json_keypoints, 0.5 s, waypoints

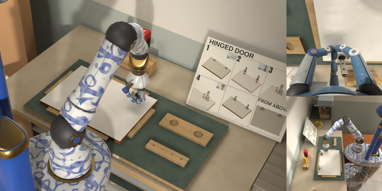R 490 78 83, -1 0 -100, 36 93 -1, 4, tips 0 -10 146, 9 5 146, -9 5 146. Base. Camera -597 -817 1411, 57 46 -68, 65 -76 4
{"arm": {"points": [491.3, 78.0, 202.6, 485.4, 66.5, 82.7, 494.2, 89.3, 82.5], "thumb": [0.0, -9.7, 145.7], "index": [9.0, 4.9, 145.8], "middle": [-9.3, 5.3, 145.9]}, "base": [0.0, 0.0, 0.000]}

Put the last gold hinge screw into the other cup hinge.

{"arm": {"points": [543.7, 94.0, 191.4, 539.4, 85.1, 71.3, 546.6, 103.7, 71.4], "thumb": [0.0, -4.7, 143.5], "index": [1.8, 1.1, 142.0], "middle": [-2.3, 1.2, 142.0]}}
